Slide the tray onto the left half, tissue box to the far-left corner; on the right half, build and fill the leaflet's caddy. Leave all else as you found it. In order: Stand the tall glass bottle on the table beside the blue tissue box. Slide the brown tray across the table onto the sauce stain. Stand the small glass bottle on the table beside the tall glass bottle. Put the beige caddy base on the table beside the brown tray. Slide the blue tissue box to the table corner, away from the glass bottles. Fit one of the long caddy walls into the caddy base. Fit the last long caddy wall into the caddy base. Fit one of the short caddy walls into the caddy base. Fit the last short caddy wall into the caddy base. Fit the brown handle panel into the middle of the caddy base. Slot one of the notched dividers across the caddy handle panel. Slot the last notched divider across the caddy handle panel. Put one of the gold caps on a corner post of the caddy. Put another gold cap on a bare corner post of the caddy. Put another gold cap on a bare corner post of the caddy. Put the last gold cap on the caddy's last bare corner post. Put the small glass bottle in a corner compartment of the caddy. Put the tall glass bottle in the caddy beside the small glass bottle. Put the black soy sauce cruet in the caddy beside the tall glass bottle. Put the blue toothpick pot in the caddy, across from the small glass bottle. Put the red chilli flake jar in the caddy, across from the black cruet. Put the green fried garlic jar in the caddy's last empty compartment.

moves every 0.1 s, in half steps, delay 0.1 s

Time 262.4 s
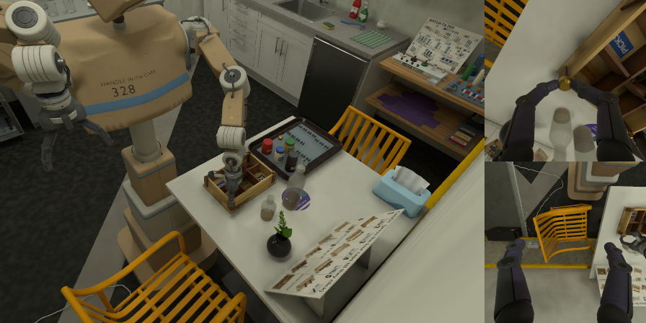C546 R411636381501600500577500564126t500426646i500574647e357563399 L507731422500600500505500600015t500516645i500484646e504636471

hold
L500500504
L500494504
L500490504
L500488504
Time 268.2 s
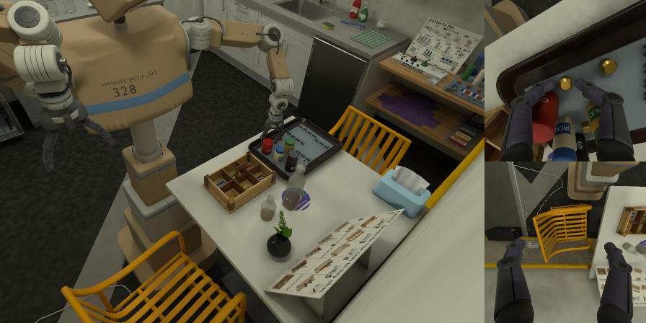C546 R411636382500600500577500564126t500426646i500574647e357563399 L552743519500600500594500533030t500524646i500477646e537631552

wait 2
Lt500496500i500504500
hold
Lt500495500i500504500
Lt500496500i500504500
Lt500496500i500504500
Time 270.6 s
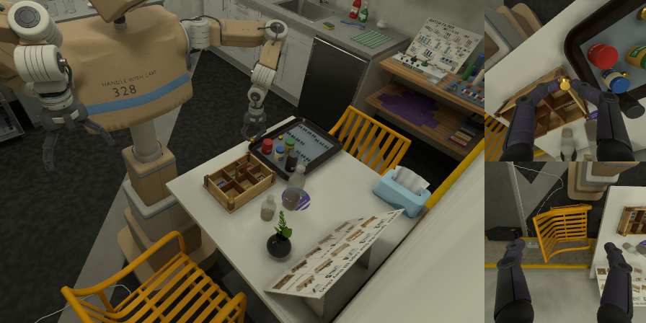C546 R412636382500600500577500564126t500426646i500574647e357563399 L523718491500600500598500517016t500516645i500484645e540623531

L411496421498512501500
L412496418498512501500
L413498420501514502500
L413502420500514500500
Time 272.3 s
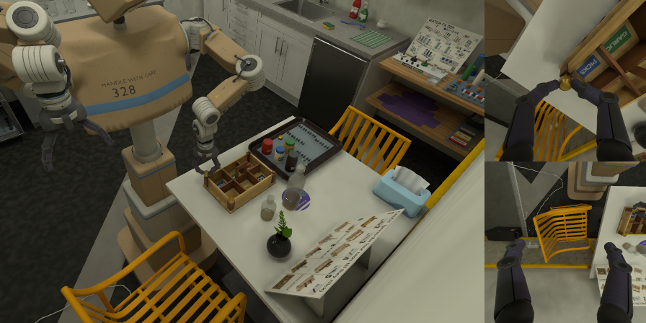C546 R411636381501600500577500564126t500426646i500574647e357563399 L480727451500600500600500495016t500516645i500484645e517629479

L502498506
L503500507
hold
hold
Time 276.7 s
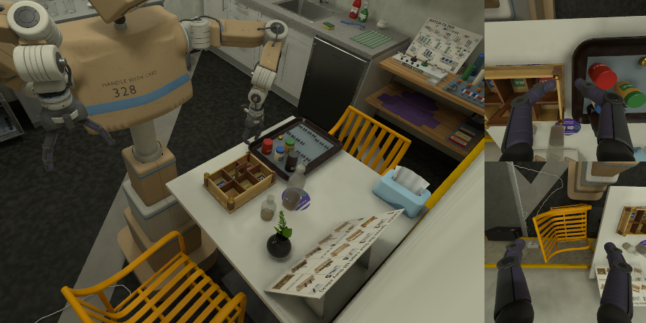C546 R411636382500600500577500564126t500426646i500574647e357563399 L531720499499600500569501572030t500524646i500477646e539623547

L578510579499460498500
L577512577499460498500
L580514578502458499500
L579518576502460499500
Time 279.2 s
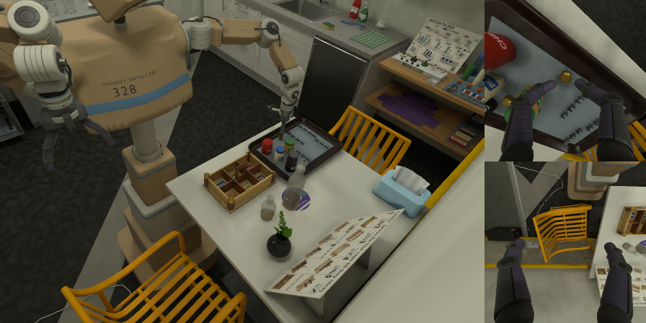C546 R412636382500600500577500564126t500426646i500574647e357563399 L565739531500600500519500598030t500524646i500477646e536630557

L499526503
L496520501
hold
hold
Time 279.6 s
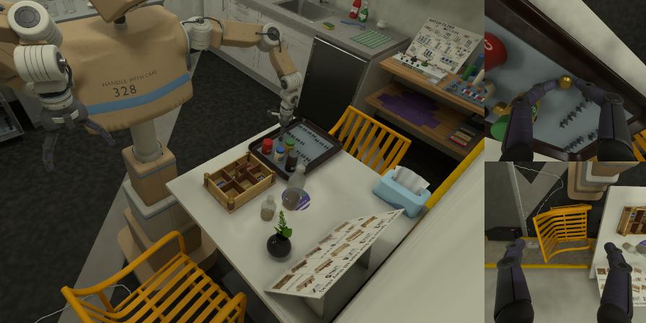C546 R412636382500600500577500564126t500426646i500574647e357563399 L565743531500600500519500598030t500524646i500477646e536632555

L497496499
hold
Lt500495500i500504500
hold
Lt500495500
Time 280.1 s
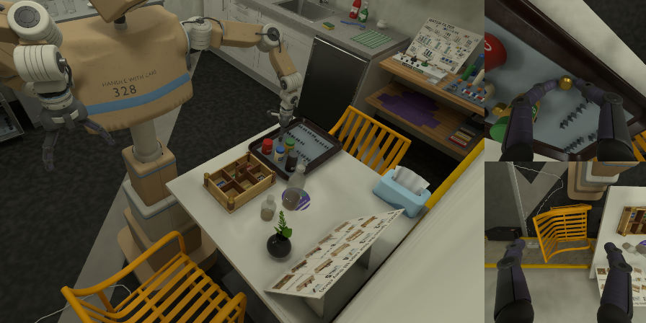C546 R412636382500600500577500564126t500426646i500574647e357563399 L565743531500600500519500598024t500520646i500480646e536632555

Lt500495500i500504500
Lt500495500i500504500
Lt500499500i500501500
Lt500490496i500515494
Lt500480490i500529485
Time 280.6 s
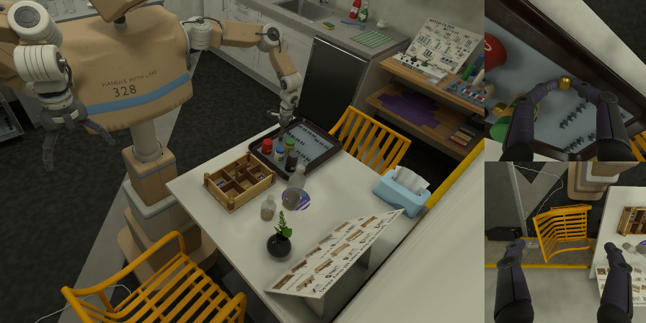C546 R412636382500600500577500564126t500426646i500574647e357563399 L565743531500600500519500598020t500518647i500481647e536632555

L498494501t500474486i500538478
L498478501i500536479
L497460497t500475486i500537479
L491442482500498500500t500475487
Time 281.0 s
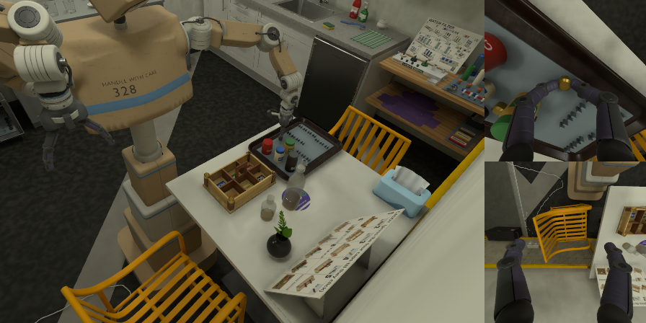C546 R412636382500600500577500564126t500426646i500574647e357563399 L566741531500600500519500598016t500515645i500483645e536631557

L487430462
L477432436502496499500
L468444418502494499500
L458456409501494502500
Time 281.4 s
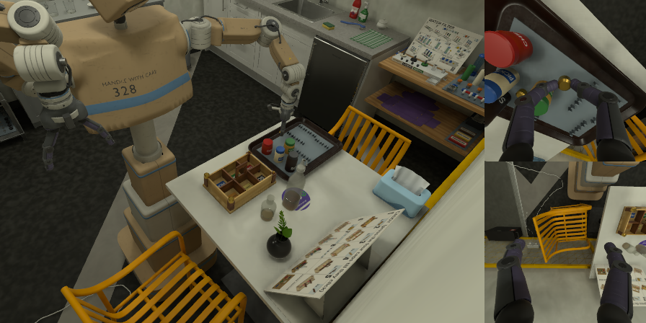C546 R411636382500600500577500564126t500426646i500574647e357563399 L563728521501600500517500599015t500515645i500483645e536627556

L448464411501494502500
L436472418500494500500
L423476423500492500500e513492445
L412480434499492503500
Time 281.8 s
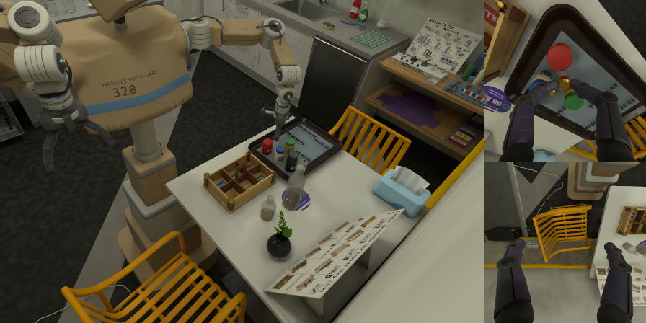C546 R412636382500600500577500564126t500426646i500574647e357563399 L552722503501600500513500599015t500515645i500483645e539625547

L405486445501492502500
L404494458500494500500
L408500467500494500500
L427512479
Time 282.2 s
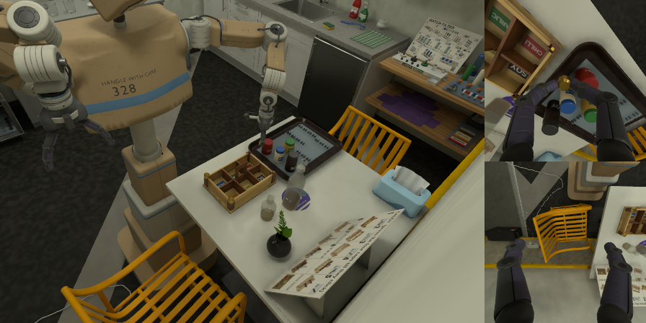C546 R411636382500600500577500564126t500426646i500574647e357563399 L533720493501600500508500600015t500515645i500483645e540626538

L451522489499498503500
L475526497e499514481
L489526500e500510489
L498514501
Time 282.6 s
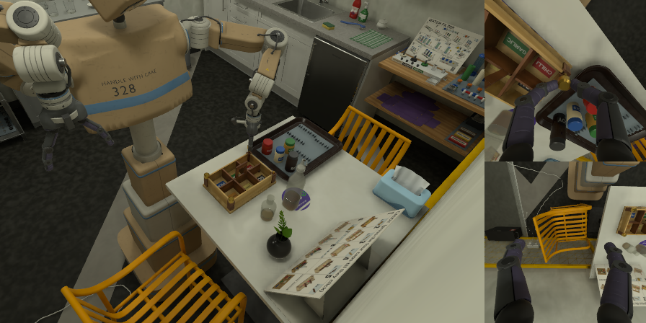C546 R411636382501600500577500564126t500426646i500574647e357563399 L525725490500600500506500600015t500515645i500483645e540629533

L499504503500500500500
hold
hold
L496502501
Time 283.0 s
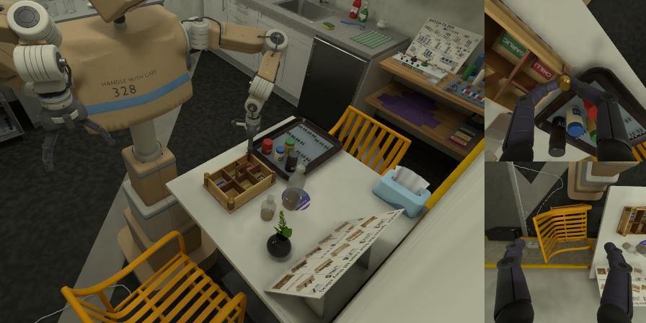C546 R411636382500600500577500564126t500426646i500574647e357563399 L525727490500600500506500600015t500515645i500483645e540630533

L497510503
L497514503
L498514501
L498512501
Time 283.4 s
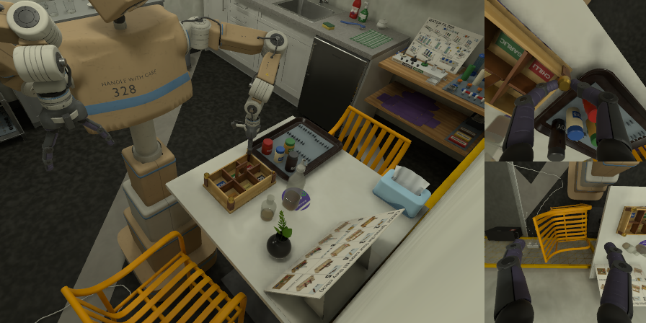C546 R411636382500600500577500564126t500426646i500574647e357563399 L525730491500600500506500600015t500515645i500483645e540631533

L498510501
L496510501
L496512501
hold
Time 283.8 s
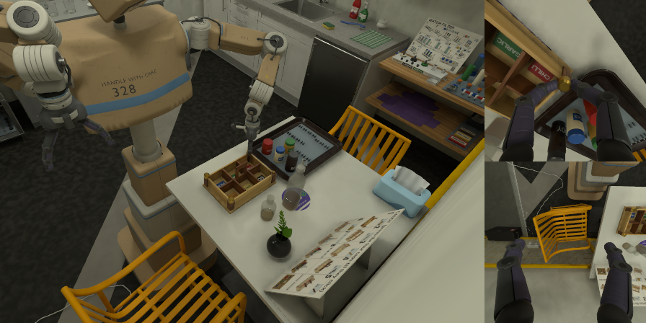C546 R411636382501600500577500564126t500426646i500574647e357563399 L525732490500600500506500600015t500515645i500483645e540632533

hold
hold
hold
L496498501
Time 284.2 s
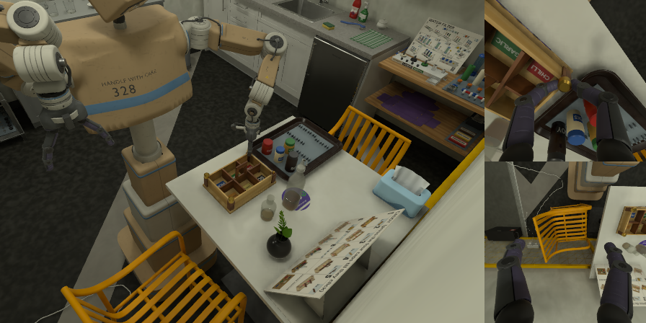C546 R411636382500600500577500564126t500426646i500574647e357563399 L525732490500600500506500600015t500515645i500484645e540632533

L496492501
L496490501
L496488501
L496488501
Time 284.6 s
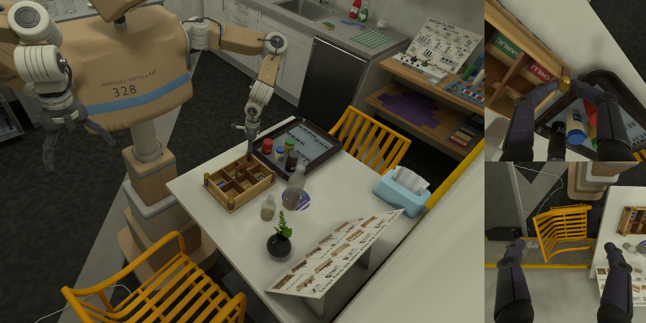C546 R412636382500600500577500564126t500426646i500574647e357563399 L525731490500600500506500600015t500515645i500483645e540632533

hold
hold
hold
L499498503t500487495i500520492
Lt500501500i500501500
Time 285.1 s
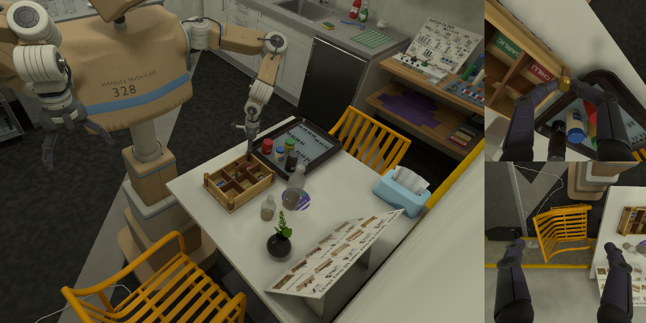C546 R411636382500600500577500564126t500426646i500574647e356563399 L524730490500600500506500600015t500515645i500483645e540632533

L498476501t500502500i500498500
L498452501t500504500i500496500
L503442501500506500500
L507448502500514500500t500505500
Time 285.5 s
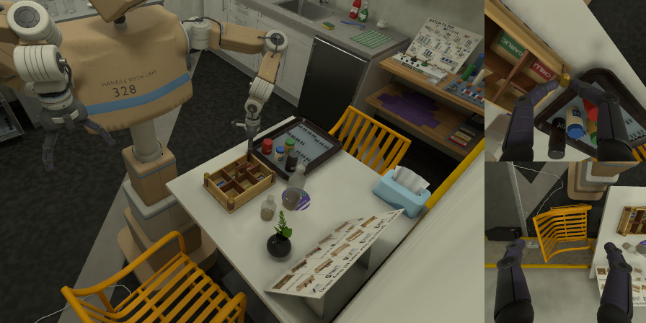C546 R411636382500600500577500564126t500426646i500574647e357563399 L525725491500600500506500600021t500518645i500480646e540628535

L515456500500526500500t500504500i500498500
L522468502500534500500i500498501
L527476502502538499500t500502501
L527482504502538499500e501482502
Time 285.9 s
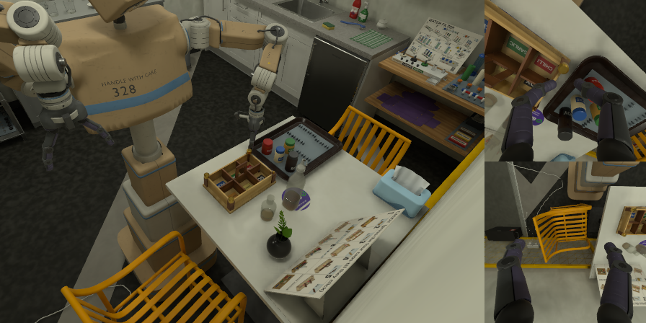C546 R411636382500600500577500564126t500426646i500574647e357563399 L529717491500600500525500597029t500523645i500478646e540624538

L525486503500538500500
L525490503500540500500
L525492503500540500500
L527494504500538500500
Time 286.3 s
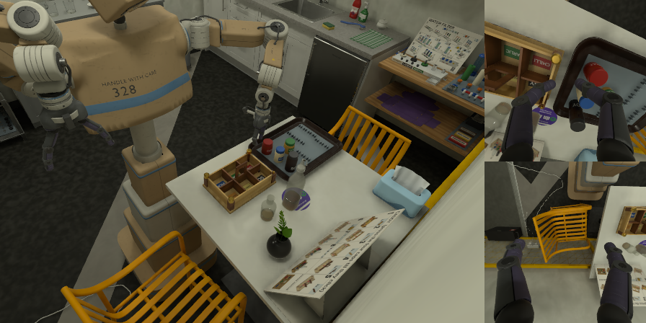C546 R411636382500600500577500564126t500426646i500574647e357563399 L535715491500600500551500586030t500524646i500477647e540622539

L527496502500538500500
L527498502499540498500
L525498503499540498500
L525498503499538498500
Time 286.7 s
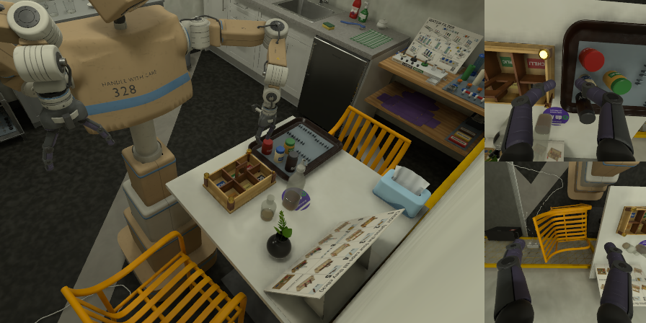C546 R412636382500600500577500564126t500426646i500574647e357563399 L541715492500600500573501568030t500524646i500477647e540622540

L525498503500538500500
L525500503502538499500
L525500503501540497500
L525500503499540498500
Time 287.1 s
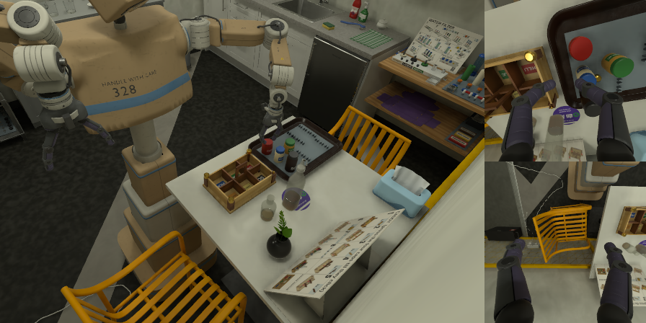C546 R411636382500600500577500564126t500426646i500574647e357563399 L547716492499600500589500546030t500524646i500477647e540622539

L525500503499538498500
L527502502499538498500e502490488
L527502502500540500500e502490484
L527502502500540500500e504498488
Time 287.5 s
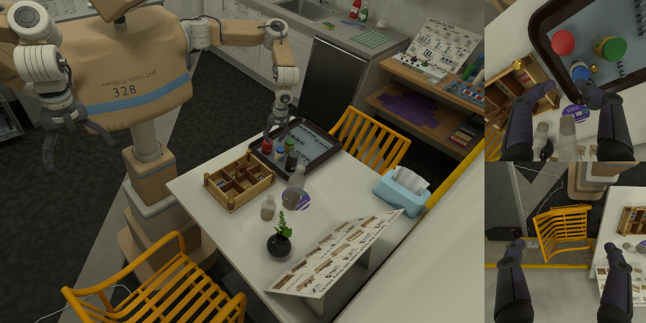C546 R412636382500600500577500564126t500426646i500574647e357563399 L553716493500600500598500519030t500524646i500477647e540620538

L525504503499538498500e499500487
L525506503499538498500e501502487
L525506503499538498500
L525508503500540500500
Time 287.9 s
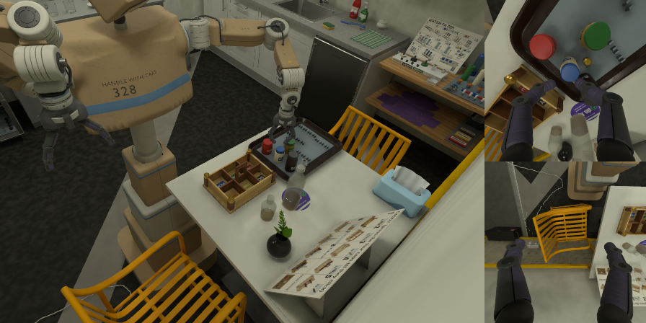C546 R412636382500600500577500564126t500426646i500574647e357563399 L559718493500600500600500491030t500524646i500477647e540621536

L525508503500540500500
L525510503499538498500
L525512503499538498500
L525516503499540498500
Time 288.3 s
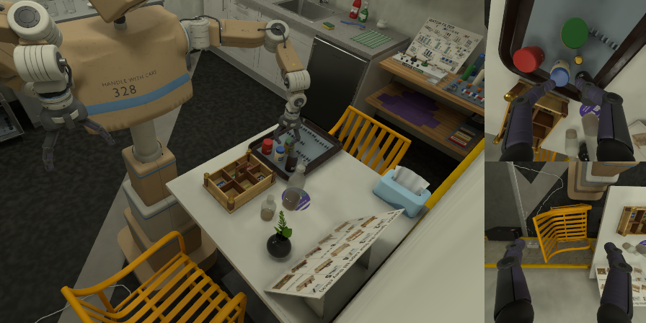C546 R412636382500600500577500564126t500426646i500574647e357563399 L564721494500600500593500464030t500524646i500477647e540622533

L525522503499540498500
L525526503501536497500
L518534502501530497500
L513542501499522498500e498538473
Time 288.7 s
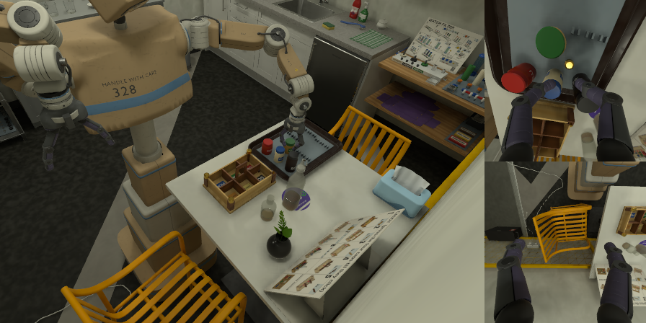C546 R412636382500600500577500564126t500426646i500574647e357563399 L570726494500600500580500441030t500524646i500477647e540625528

L505540502500512500500e495546481
L499530503
L496516501
hold
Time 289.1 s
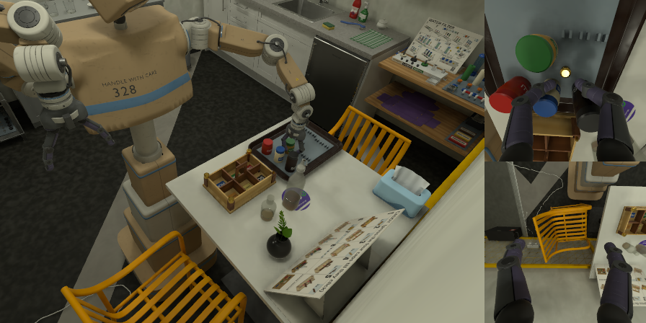C546 R412636382500600500577500564126t500426646i500574647e356563399 L572734495499600501576501434030t500524646i500477647e540632525

L496496500499500498500
L496496501
hold
hold
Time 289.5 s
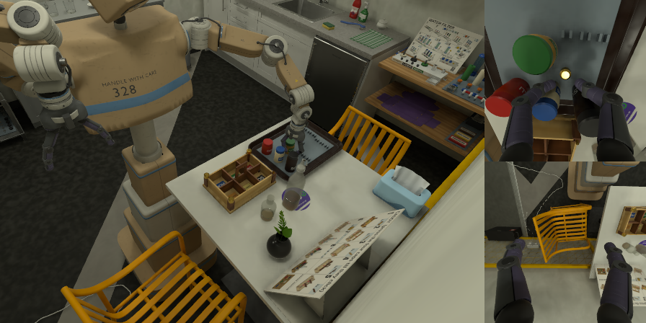C546 R412636382500600500577500564126t500426646i500574647e357563399 L572735494500600500576500434030t500524646i500477647e540632526

hold
hold
L494496502
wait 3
L499508503
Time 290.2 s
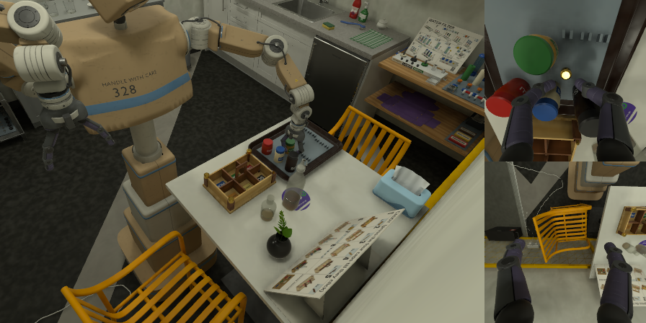C546 R412636382500600500577500564126t500426646i500574647e357563399 L572735495500600500576500434030t500524646i500477647e540632526

L499520503
L499528503
L498528501
L499526503
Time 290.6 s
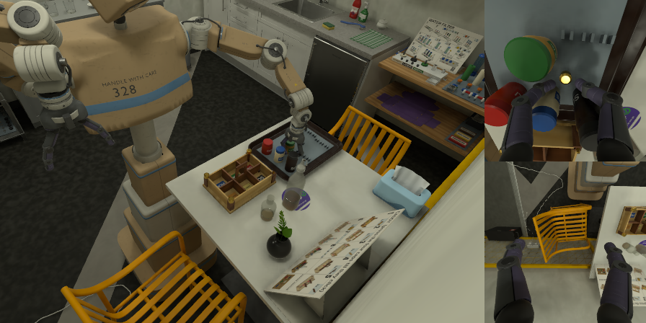C546 R412636382500600500577500564126t500426646i500574647e357563399 L572740495500600500576500435030t500524646i500477647e539636524

L496518501
L496508501
hold
hold
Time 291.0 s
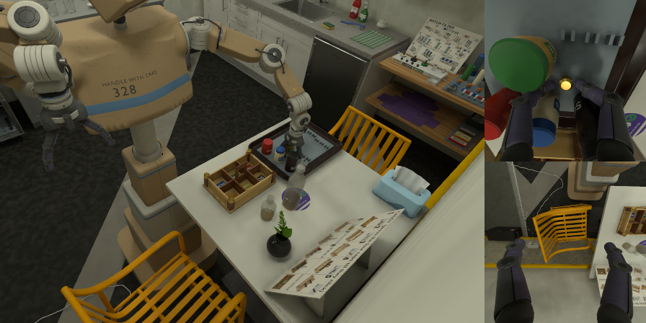C546 R411636382500600500577500564126t500426646i500574647e357563399 L572743495500600500576500434030t500524646i500477647e538638522

hold
Lt500494500i500505500
hold
Lt500494500i500505500
Lt500494500i500505500
Lt500498499i500502499
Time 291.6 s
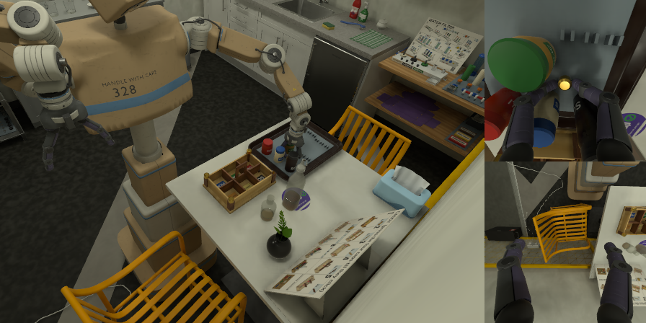C546 R412636382500600500577500564126t500426646i500574647e357563399 L572743495500600500576500434021t500518647i500481647e538638522

Lt500489495i500517493
Lt500480489i500531484
Lt500473486i500539477
L496486501i500538478
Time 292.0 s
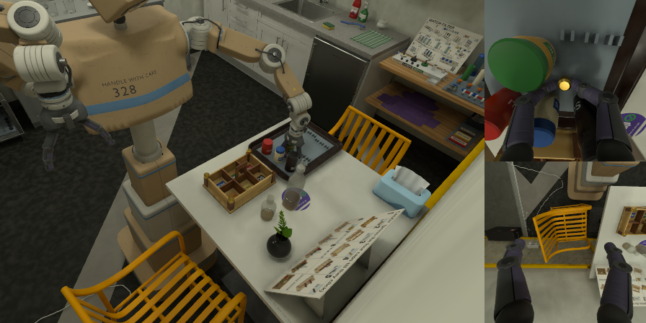C546 R412636382500600500577500564126t500426646i500574647e357563399 L572743495500600500576500434016t500516645i500482646e538638522

L496468500t500475487
L496444500
L494418496500498500500
L490404491500494500500
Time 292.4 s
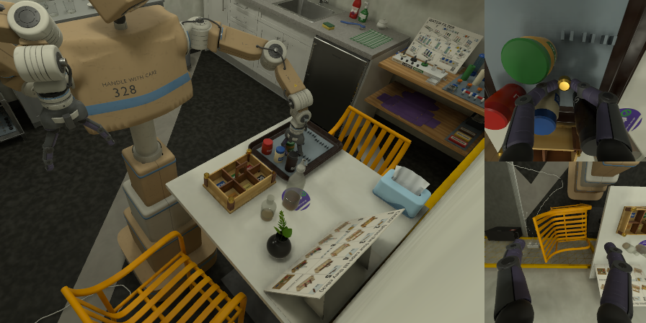C546 R412636382500600500577500564126t500426646i500574647e357563399 L572736495500600500576500435016t500515645i500483646e540631527

L482400481501488502500
L472412468501482502500
L467434455501474502500
L460462443501468502500
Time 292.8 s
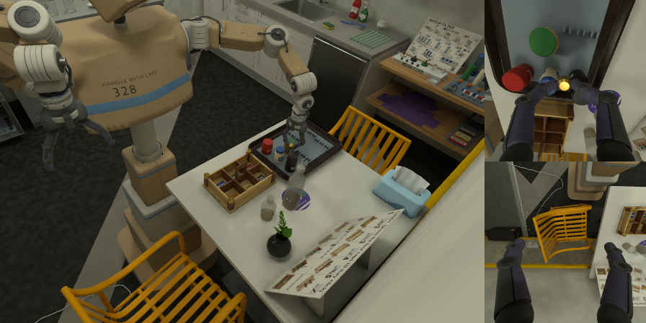C546 R411636382500600500577500564126t500426646i500574647e357563399 L569718490501600499582499442016t500515645i500483646e540622529

L455486436501464502500
L450500432500462500500
L450506432500462500500
L450510432501462502500
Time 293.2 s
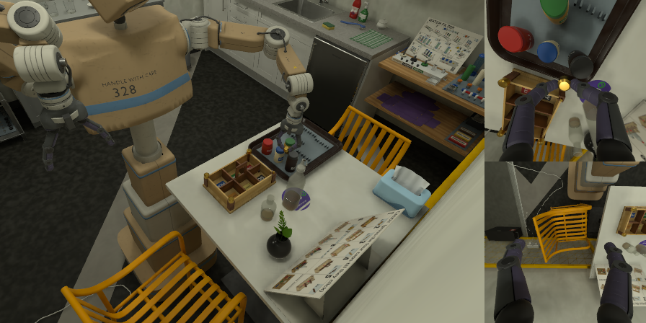C546 R412636382500600500577500564126t500426646i500574647e357563399 L560715476500600500594499465016t500515645i500483646e539624520

L455514436501464502500e483514434
L458524443500468500500e481516441
L468534457499474498500
L479538474500484500500
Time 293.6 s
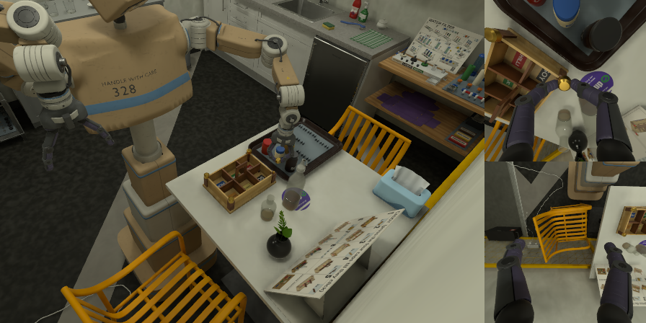C546 R411636382500600500577500564126t500426646i500574647e356563399 L552720463500600500599500489016t500515645i500483646e536627508

L489532489
L496522500
L499508503497500499500
hold
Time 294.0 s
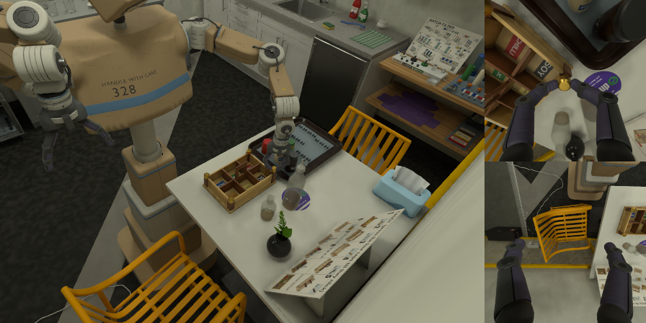C546 R411636382500600500577500564126t500426646i500574647e356563399 L550727461499600500600501494016t500515645i500483646e535631506

hold
hold
L499504503
L500512504
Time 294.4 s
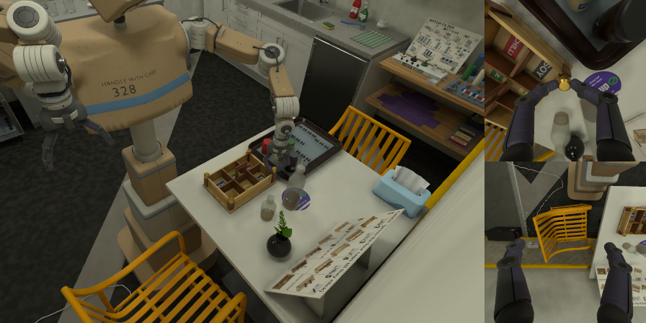C546 R411636382500600500577500564126t500426646i500574647e356563399 L551727461500600500600500494016t500515645i500483646e535631506

L500514504
L497514503
L497512503
L497512503
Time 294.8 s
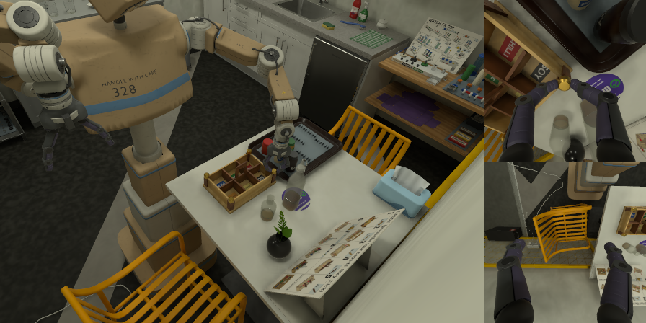C546 R411636382500600500577500564126t500426646i500574647e356563399 L551731461500600500600500494016t500515645i500483646e535633506

L497510503
L497510503
L499508503
hold
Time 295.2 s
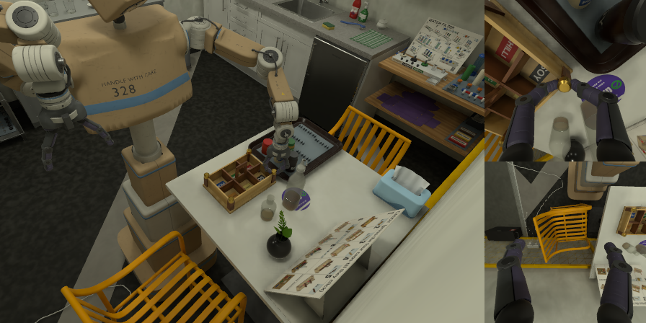C546 R411636382501600500577500564126t500426646i500574647e357563399 L551732461500600499600500494014t500515645i500484645e534634505

hold
L497500503
L497494503
L499490503
L499486503
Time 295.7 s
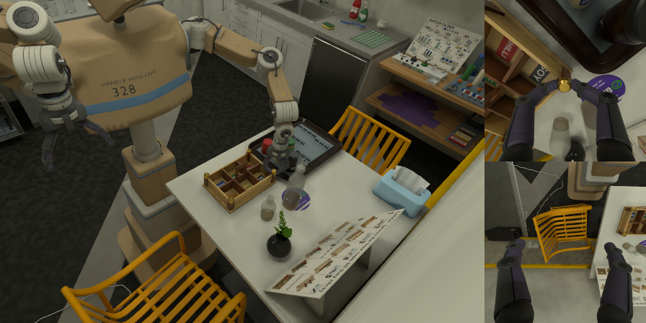C546 R412636381500600500577500564126t500426646i500574647e357563399 L551732461500600500600500494014t500515645i500484645e534634505

hold
hold
hold
hold
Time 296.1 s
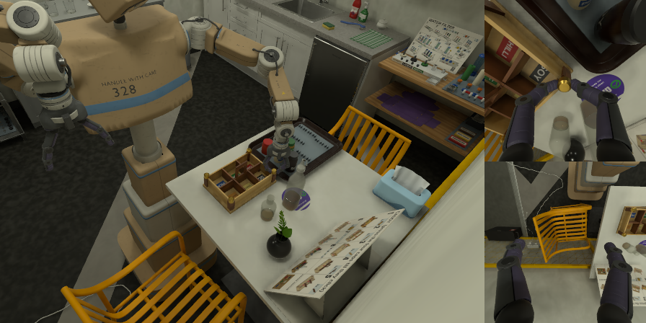C546 R411636382501600500577500564126t500426646i500574647e356563399 L551731461500600500600500494015t500515645i500483645e535633506

L498498501t500482492i500529486
Lt500494498i500511497
L497476503t500501500i500499500
L494450502t500503500i500497500
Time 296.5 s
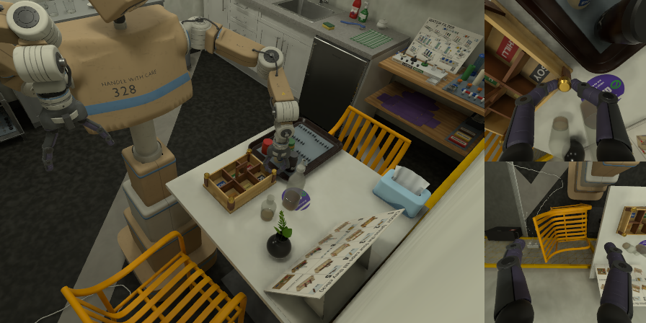C546 R411636382500600500577500564126t500426646i500574647e356563399 L551730461500600500600500494018t500516645i500482647e535633506

L484436493497500499500t500504499i500496499
L469438480496500500500t500513500i500489500
L450446460492500501500t500512501
L439454438488500503500t500509501
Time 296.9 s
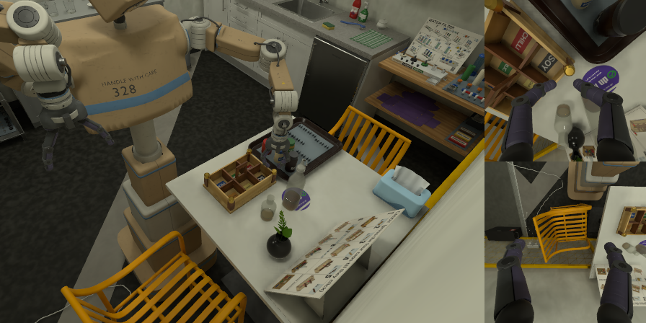C546 R411636382500600500577500564126t500426646i500574647e356563399 L546718457501600496600499494036t500527645i500474646e536627508

L440466418484500502500t500504501
L455476408484500502500
L477482402482500503500
L497484400481500501500i500499500
